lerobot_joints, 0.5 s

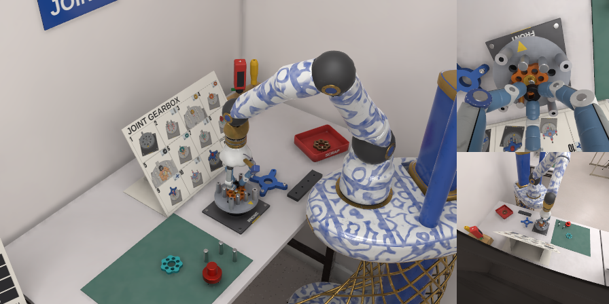R joints -33 31 -61 124 37 46 -45, 410 -115 113, -1 -3 -100, 99 -11 0, 17, tips 0 -18 147, 14 8 146, -13 7 146. Torso joints 581. Base. Camera 662 1025 1148, -16 -77 -62, -98 20 0
{"j1.pos": -33.5, "j2.pos": 31.5, "j3.pos": -60.8, "j4.pos": 123.9, "j5.pos": 37.2, "j6.pos": 45.7, "j7.pos": -44.8, "grip.pos": 12, "thumb_x.pos": 0.0, "thumb_y.pos": -17.8, "thumb_z.pos": 146.6, "index_x.pos": 14.3, "index_y.pos": 7.7, "index_z.pos": 146.5, "middle_x.pos": -13.0, "middle_y.pos": 7.5, "middle_z.pos": 146.2, "t1.pos": 580.6, "forward.pos": 0.0, "left.pos": 0.0, "turn_left.pos": 0.0}

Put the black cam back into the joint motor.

{"j1.pos": -31.8, "j2.pos": 31.8, "j3.pos": -59.7, "j4.pos": 123.7, "j5.pos": 38.4, "j6.pos": 45.8, "j7.pos": -45.7, "grip.pos": 2, "thumb_x.pos": 0.0, "thumb_y.pos": -8.3, "thumb_z.pos": 141.8, "index_x.pos": 3.4, "index_y.pos": 1.4, "index_z.pos": 141.2, "middle_x.pos": -2.8, "middle_y.pos": 0.6, "middle_z.pos": 140.2, "t1.pos": 580.6, "forward.pos": -0.1, "left.pos": 0.0, "turn_left.pos": 0.0}
